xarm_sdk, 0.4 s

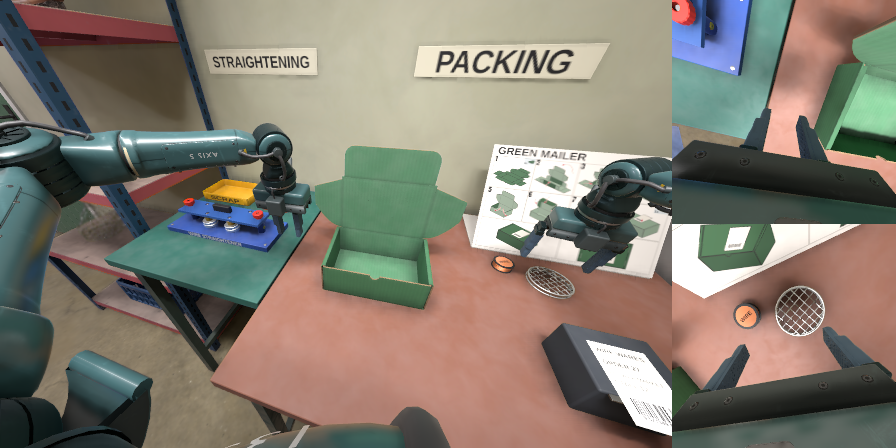R 607 -336 97, 14 -2 -99, -14 -99 0, 104. L 491 262 126, 10 1 -100, 7 -100 0, 36. Base. Camera 113 26 454, 77 24 -59, 30 -95 0
right.set_servo_cartesian([606.6, -336.1, 97.0, -179.8, -8.0, -8.3])
right.set_gripper_position(800)
left.set_servo_cartesian([491.3, 261.9, 126.3, -179.8, -5.7, 3.8])
left.set_gripper_position(281)
base.move(0.0, 0.0, 0.0)

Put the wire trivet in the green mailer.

right.set_servo_cartesian([626.5, -373.7, 46.5, -180.1, -9.0, -10.8])
right.set_gripper_position(843)
left.set_servo_cartesian([491.4, 262.0, 125.6, -179.8, -5.6, 3.8])
base.move(0.1, 0.0, 0.0)
